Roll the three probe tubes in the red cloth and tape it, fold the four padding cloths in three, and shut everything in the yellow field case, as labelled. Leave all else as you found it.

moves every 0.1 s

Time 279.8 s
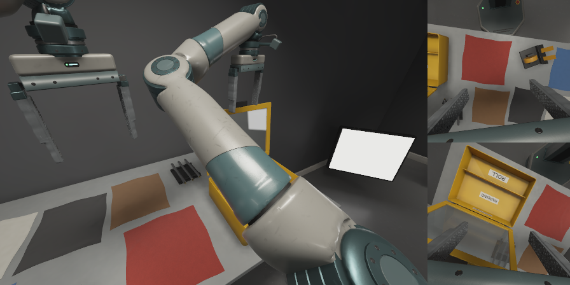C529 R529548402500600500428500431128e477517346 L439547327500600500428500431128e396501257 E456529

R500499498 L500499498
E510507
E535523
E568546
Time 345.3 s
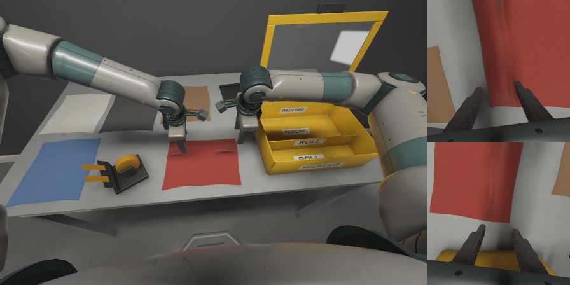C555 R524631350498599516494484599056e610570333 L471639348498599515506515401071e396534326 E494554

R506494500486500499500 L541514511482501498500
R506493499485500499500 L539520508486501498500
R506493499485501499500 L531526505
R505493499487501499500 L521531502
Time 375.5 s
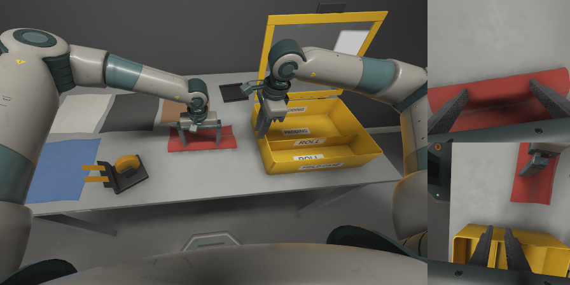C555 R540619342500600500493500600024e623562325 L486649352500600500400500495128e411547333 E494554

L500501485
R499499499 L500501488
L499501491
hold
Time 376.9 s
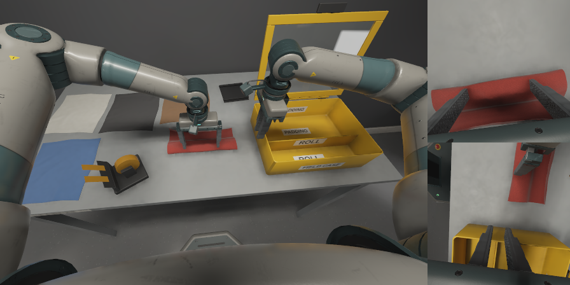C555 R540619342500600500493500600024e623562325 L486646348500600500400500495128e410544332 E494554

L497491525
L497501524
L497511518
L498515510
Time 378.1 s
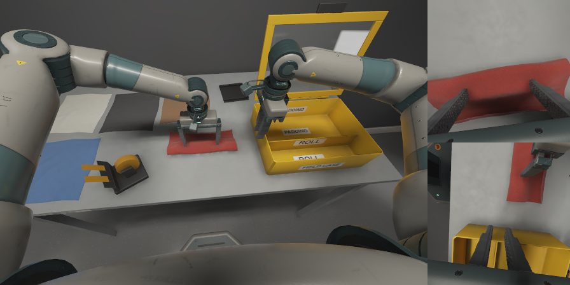C555 R540619342500600500493500600024e623562325 L486649352500600500400500494128e411547333 E494554

L500501480e500499500
L500501480e500499500
L501501479e500498500
L501501480
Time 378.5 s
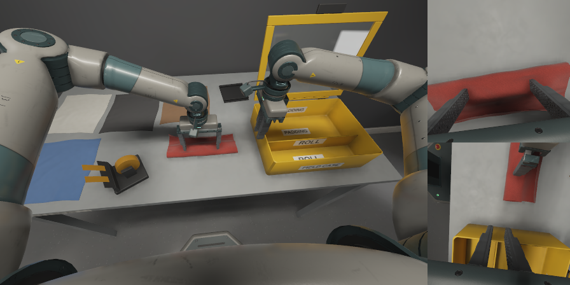C555 R540619342500600500493500600024e623562325 L486649347500600500400500494128e410546333 E494554

L501501479
L500501480
L500501480
L500501481
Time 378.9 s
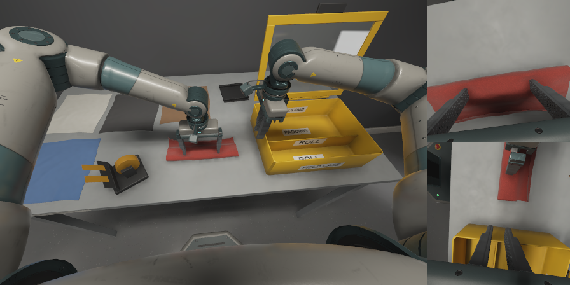C555 R540619342500600500493500600024e623562325 L487649342500600500400500494128e410546333 E494554

L500501483
L500501486
L500501489
hold
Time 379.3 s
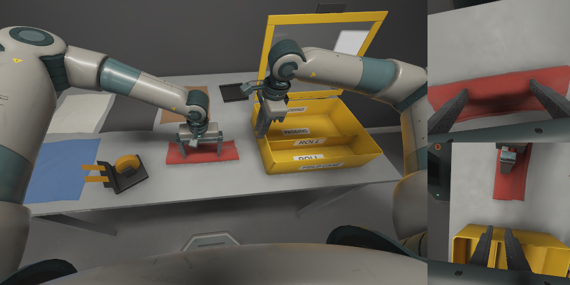C555 R540619342500600500493500600024e623562325 L487649338500600500400500494128e410546333 E494554

hold
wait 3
L499501497
L499501495
L499501492
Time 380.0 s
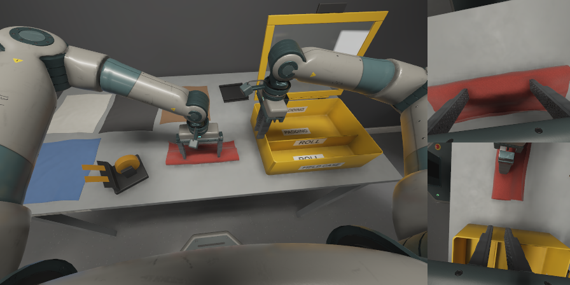C555 R540619342500600500493500600024e623562325 L487649337500600500400500494128e410546333 E494554

L499501489
L500501487
L500501486
L500501484
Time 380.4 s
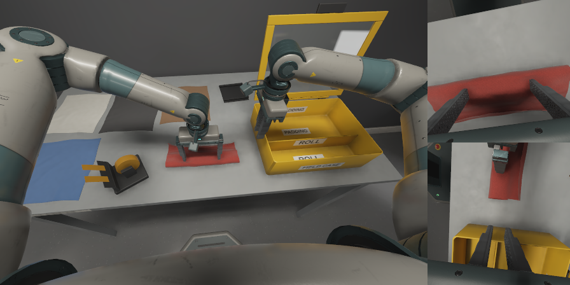C555 R540619342500600500493500600024e623562325 L487649335500600500400500494128e410546333 E494554

L500501484
L500501484
L500501486
L500501488
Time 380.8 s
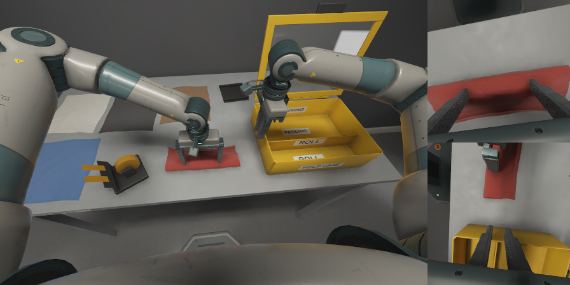C555 R540619342500600500493500600024e623562325 L487649330500600500400500494128e410546333 E494554

hold
L499501494
L499501496
hold
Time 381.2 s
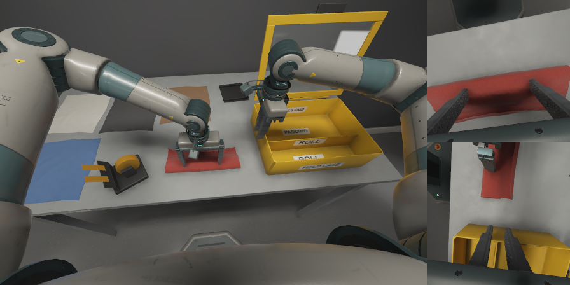C555 R540619343500600500493500600024e623562325 L488649328500600500400500494128e410546333 E494554

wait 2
L498496498
L498489498500500500497
L496477499e495482497
L494465500500499499491e491474495
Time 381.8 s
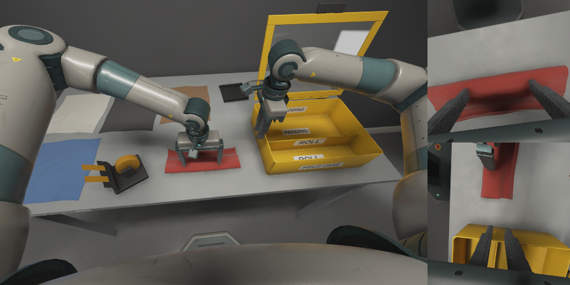C555 R540619342500600500493500600024e623562325 L487647328500600500400500494125e410544332 E494554

L489456499500498498493
L483451497500495496492
L474449494500494494500
R498499499500500500503 L466449492500493494482
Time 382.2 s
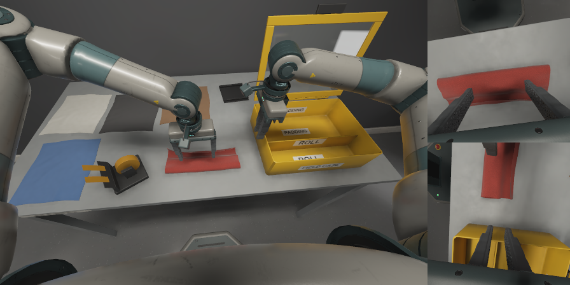C555 R540620342500600500493500600024e622562325 L483633328503600500401503490108e401535329 E494554

R495500498 L457449490500493493500
R490501496500500500513 L451451488499493494491e433475457
R481505492 L446454487499492494500e428479449
R471508488500500500526 L443458486499492494490e429484443
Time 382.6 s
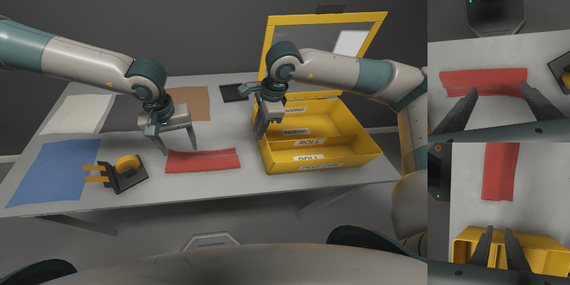C555 R538620342499600500493500600036e621563326 L469618325510599500402510483089e381527317 E494554

R462511486 L440464486499492494500e430492438
R455513484500499500509 L439470485500493494491e431500433
R450515483 L439477485500493494500e436508431
R447516482500499500508 L441484485500493493493e440516428
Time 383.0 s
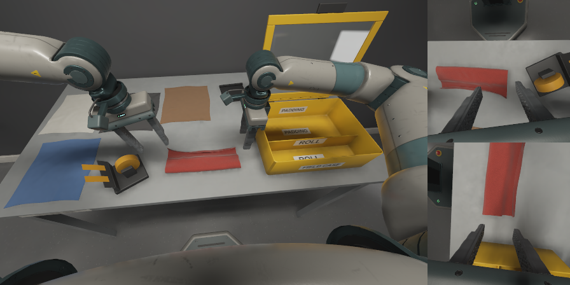C555 R526623338500600499493500600059e610566333 L451607321518598501405517475070e359525296 E494554

R445515482 L443490486502492492500e445521424
R444515482501500500508 L445495487504492490494
R445515483 L446498487506491489500
R447516484501500500508 L446499486506491489493
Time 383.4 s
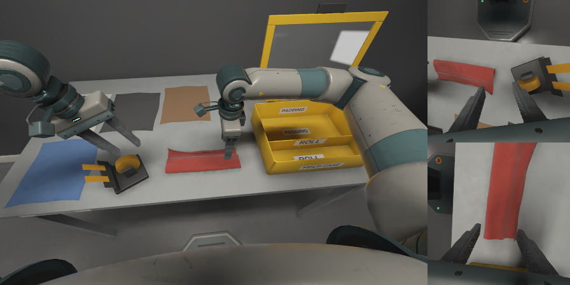C555 R509629333500600500493500600075e592570340 L433605318527596506410528468057e342533271 E494554

R451519487500500501500 L445500486507491489500
R457523489 L444501486507491489493
R463531493 L443502486507491489500
R469538495 L442503485507491489494
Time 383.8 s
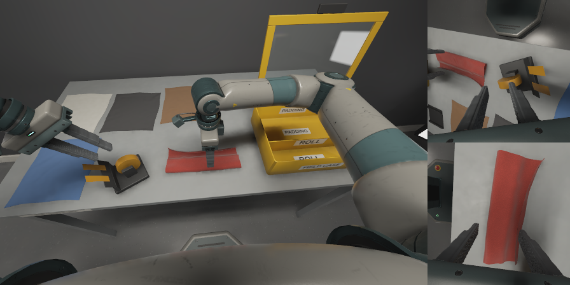C555 R496634330500600500493500600083e578576343 L419605314537592515416540463043e333545241 E494554

R479543497 L441505484507491488500
R488541498 L441507484507491488495e507535414
R496533498 L444509484507492489500
R500524499 L450509486506493491500
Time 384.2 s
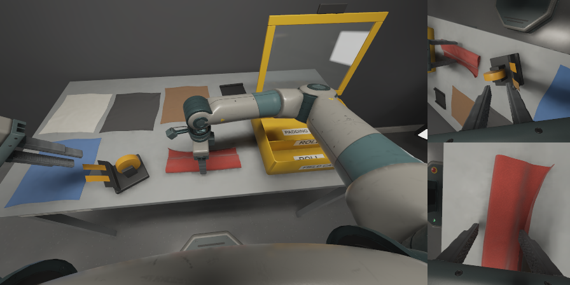C555 R489648329500600499493501600083e573584342 L398607310548583527428555458032e334556213 E494554

R501514499 L461508489505494493500
L472506492
L484504495502497498500
L493501497501499499497
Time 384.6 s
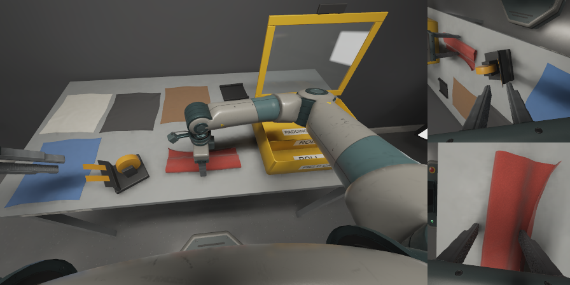C555 R489652329500600500493500600083e573586341 L387610307552579533434561457032e337561201 E494554

L498500498500499500497
L501499499500500500500
L501499499
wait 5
R502499500 L503499499
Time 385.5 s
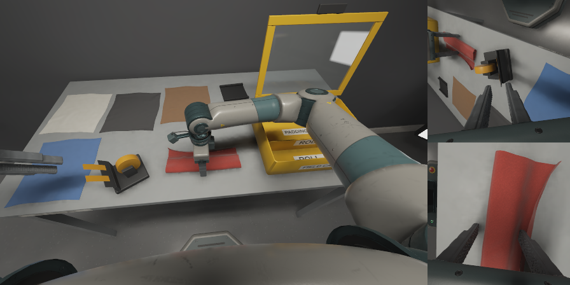C555 R489652329499600500493500600083e573586341 L386610307552579533434562457029e337561200 E494554

hold
R503499500
L502498499
hold
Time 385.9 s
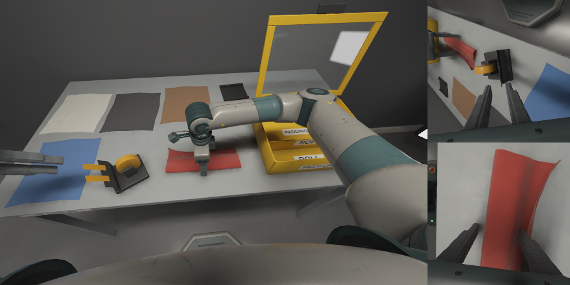C555 R489652329499600500493500600083e574586341 L387610307552579533434562457029e337561201 E494554

hold
hold
R501496499
R501492499500500500497
R501485500
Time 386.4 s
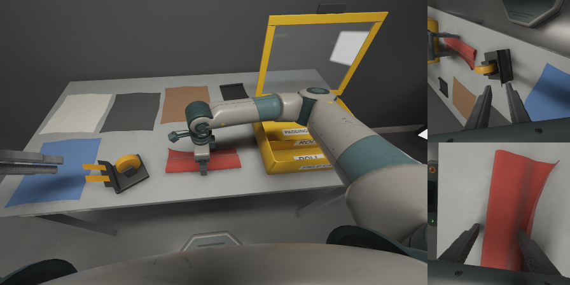C555 R489651329499600500493500600080e574586341 L387610307552579533434562457029e337561201 E494554

R500479501500500500496
R500479503
R500482507500500500496
R500488515
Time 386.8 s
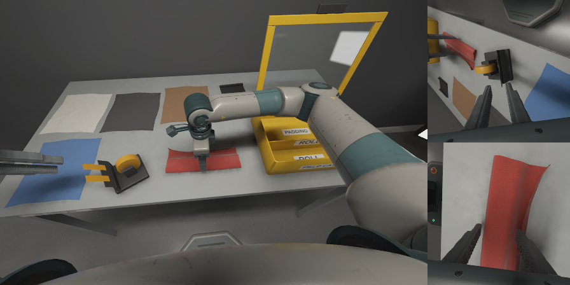C555 R489646330500600500493500600072e574583342 L387610307552579533434562457029e337561201 E494554

R499493524500500500496
R498496530
R498499532500500500496
R498505527
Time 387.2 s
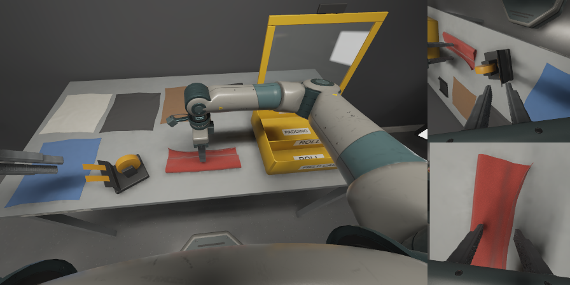C555 R488644340500600499493501600064e574580343 L387610307552579533434562457029e337561201 E494554

R499512519501500500496
R500518510
R501521505501500500496
R501518501
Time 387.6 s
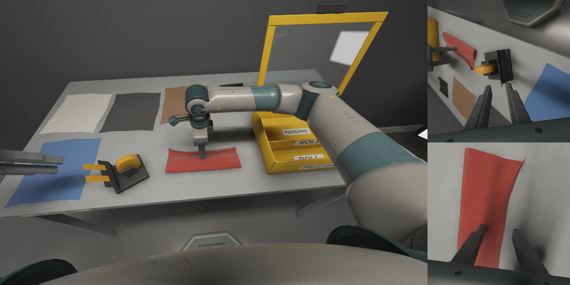C555 R488649344500600500493500600056e573582343 L387610307552579533434562457029e337561200 E494554

R501513500500500501496
R501511501
R501511502501500500496 L501500501
R501511503
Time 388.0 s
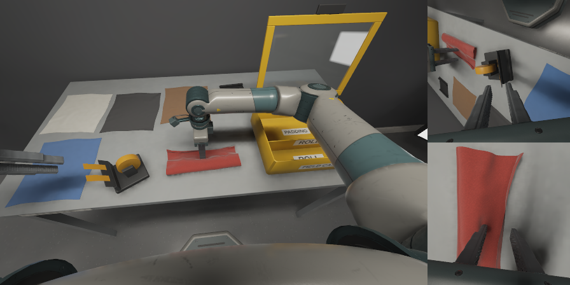C555 R488652344500600498492502600049e573583343 L387610307552579534434562457029e337561201 E494554

R500505503502501500496
R501500503
R501498502501500500496
R501498503
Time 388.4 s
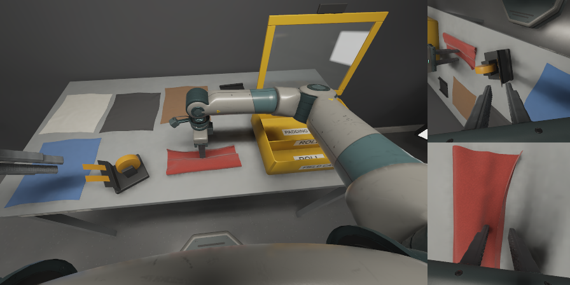C555 R488652345500600500493500600041e573584342 L387610307552579533434562457029e337561201 E494554

R501499503500500500496
hold
R501499500500500501496
hold
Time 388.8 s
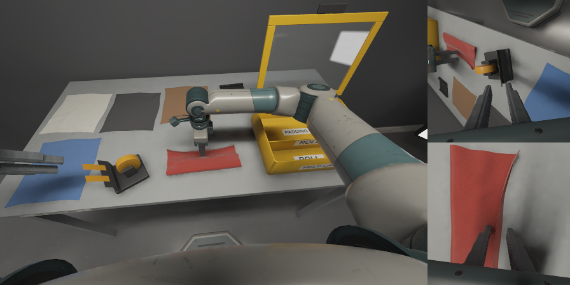C555 R488652346500600500493500600033e573584342 L387610307552579533434562457029e337561201 E494554

R501499499500500500496
hold
R500499500500500500496
L501499499
